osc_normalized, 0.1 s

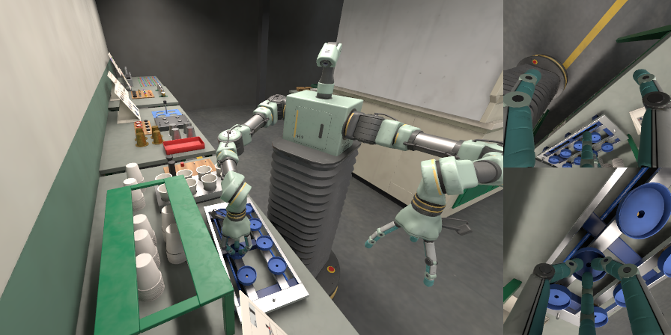R 584 37 75, 0 0 -100, -95 30 0, 15, tips 0 -15 146, 13 8 146, -13 8 146. L 385 458 219, 0 0 -100, 62 78 0, 142, tips 0 82 147, 71 -41 147, -71 -41 147. Base. Camera 972 426 708, -66 -57 -49, -66 75 2

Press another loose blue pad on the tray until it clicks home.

[0.004, 0.001, 0.007, 0.000, 0.000, 0.000, 1.00, 0.000, 0.025, -0.009, -0.029, -0.016, -0.015, 0.031, -0.017, -0.015, 0.003, 0.000, -0.001, 0.000, 0.000, 0.000, -1.00, 0.000, 0.000, 0.000, 0.000, 0.000, 0.000, 0.000, 0.000, 0.000, 0.000, 0.000, 0.000]
